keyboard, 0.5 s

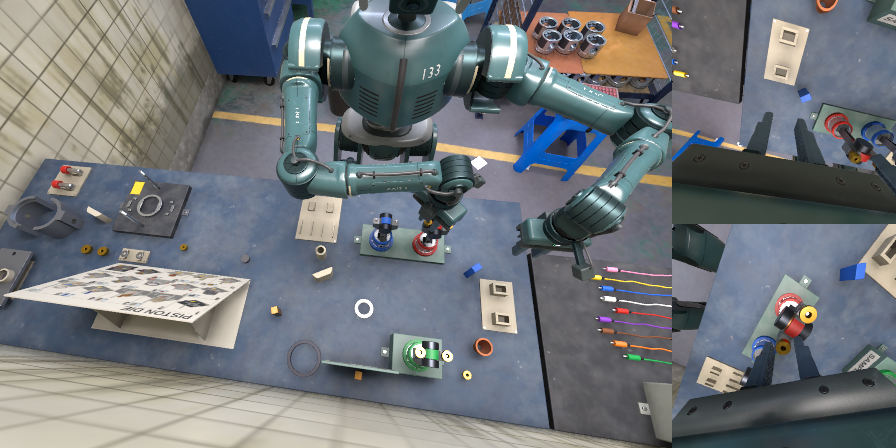R 207 697 319, 0 100 0, 61 0 -80, 28. L 407 664 226, 1 100 1, -99 1 13, 32. Base. Camera 1697, -3 91 41, 100 4 0

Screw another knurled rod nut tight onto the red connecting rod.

R> q61
